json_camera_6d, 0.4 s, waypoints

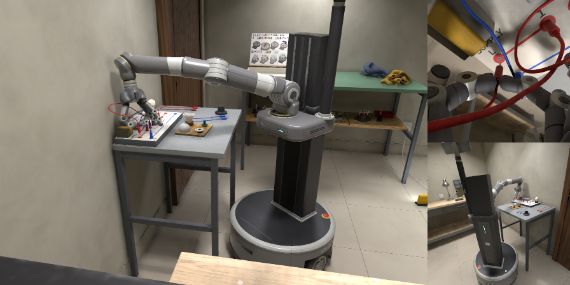R -342 -75 1483, 15 97 19, 83 -23 51, 3, tips 0 -15 159, 30 95 176, 0 11 160, -30 95 176. Base. Camera 1396, -1 -92 -39
{"arm": {"position": [-0.342, -0.075, 1.483], "rotation": [-0.538, -0.085, 0.838, 0.830, -0.226, 0.510], "gripper": 0.003, "thumb": [0.000, -0.015, 0.159], "index": [0.030, 0.095, 0.176], "middle": [0.000, 0.011, 0.160], "ring": [-0.030, 0.095, 0.176]}, "base": [0.000, 0.000, 0.000]}

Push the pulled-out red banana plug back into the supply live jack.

{"arm": {"position": [-0.341, -0.072, 1.484], "rotation": [-0.539, -0.089, 0.838, 0.832, -0.214, 0.512], "gripper": 0.000, "thumb": [0.000, 0.002, 0.147], "index": [0.030, 0.096, 0.176], "middle": [0.000, -0.014, 0.142], "ring": [-0.030, 0.096, 0.175]}, "base": [0.000, 0.000, 0.000]}
